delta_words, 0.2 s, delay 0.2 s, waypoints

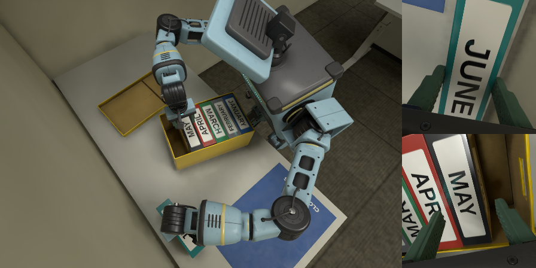R -58 806 470, 11 99 4, -93 11 -34, 65. L -64 873 70, 1 100 0, -76 0 -65, 59. Base. Camera 1022, 1 89 46, 100 -1 0

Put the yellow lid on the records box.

R left 50 away 50 cw 20 tipleft 2 close 3 L up 70 tipaway 0 close 14 B500500500
